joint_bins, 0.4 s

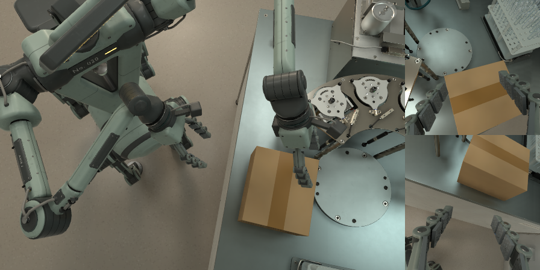R joints 91 13 -63 117 -111 99 45, 473 106 153, 49 34 -80, 74 -65 18, 73. L joints -36 135 53 95 -83 71 -97, 655 281 226, 57 11 -81, 56 -78 28, 92. Torso joints 232. Camera 636 -4 947, -23 16 -96, 56 83 0

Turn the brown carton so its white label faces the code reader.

135 137 130 139 141 125 135 254 137 133 132 140 133 134 141 255 129
